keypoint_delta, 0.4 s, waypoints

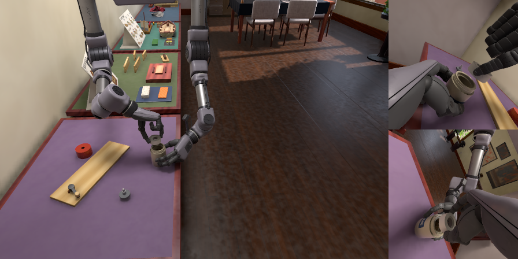R -154 579 769, 24 93 -29, 87 -7 48, 25, tips 14 17 124, 22 69 126, 5 45 63, -12 42 56, -28 40 51. L -145 666 764, -92 38 -7, -7 0 100, 56, tips 15 -12 124, 24 -83 125, 5 -84 125, -12 -42 56, -28 -40 51. Base. Camera 706, 0 58 82, 100 1 0

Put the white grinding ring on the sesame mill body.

R508508496513498507486500492t503516498i499485496m500500500r500500500l500499501 L500500501501499484500500512t501486499i499507499m500508499r500500500l500501500 B500500500
